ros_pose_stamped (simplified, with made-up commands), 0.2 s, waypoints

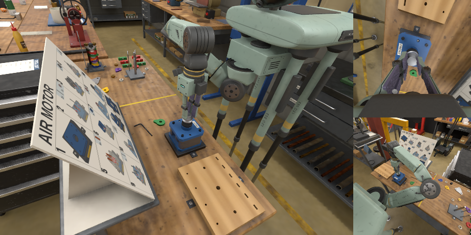R 521 89 132, -1 0 -100, 97 24 -1, 21. Base. Camera 812 504 524, -39 -66 -64, -89 46 7
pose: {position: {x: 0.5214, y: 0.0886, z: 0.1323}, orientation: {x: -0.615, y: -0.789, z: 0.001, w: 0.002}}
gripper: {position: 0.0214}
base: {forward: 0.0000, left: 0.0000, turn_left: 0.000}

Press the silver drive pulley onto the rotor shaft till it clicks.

pose: {position: {x: 0.5214, y: 0.0886, z: 0.1247}, orientation: {x: -0.615, y: -0.789, z: 0.002, w: 0.002}}
gripper: {position: 0.0000}
base: {forward: 0.0000, left: -0.0001, turn_left: 0.000}
